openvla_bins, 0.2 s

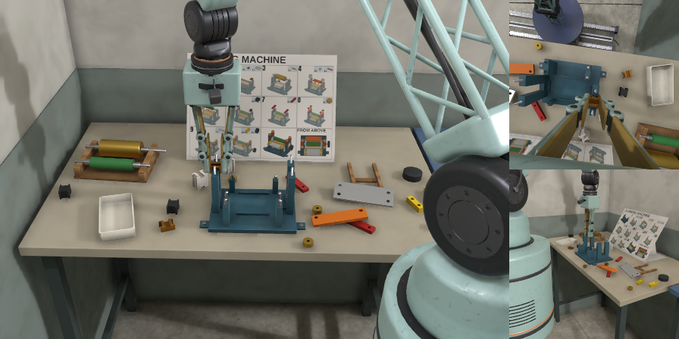R -92 -20 1252, -1 84 54, -100 -2 1, 24. Base. Camera 1627, 1 -84 -55

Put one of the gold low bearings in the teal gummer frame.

128 137 134 128 128 128 22 128 128 128
